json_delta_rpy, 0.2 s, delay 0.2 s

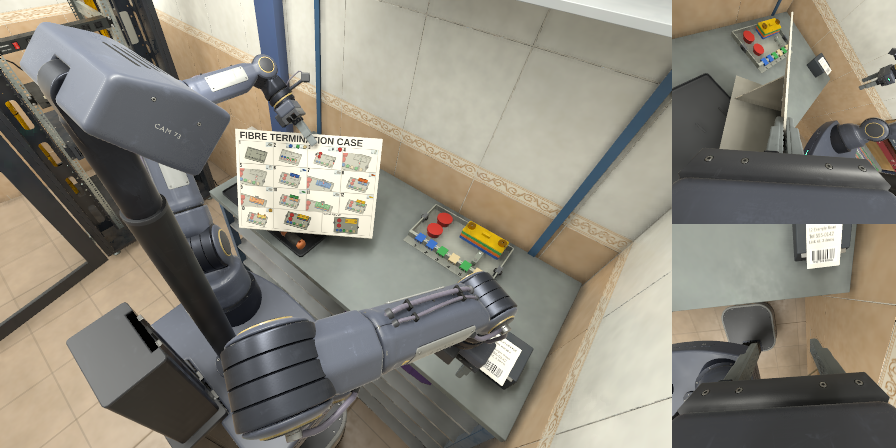R 241 -358 248, 1 0 -100, -1 -100 0, 74. L 469 230 340, 9 -74 -66, -69 -53 50, 3. Base. Camera -79 -349 902, 49 43 -76, 68 -73 2

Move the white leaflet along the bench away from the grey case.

{"left": {"position": {"x": 5.2, "y": -48.0, "z": -1.4}, "rotation": {"roll": 0.3, "pitch": 0.0, "yaw": -4.4}, "grip": 0.00}}
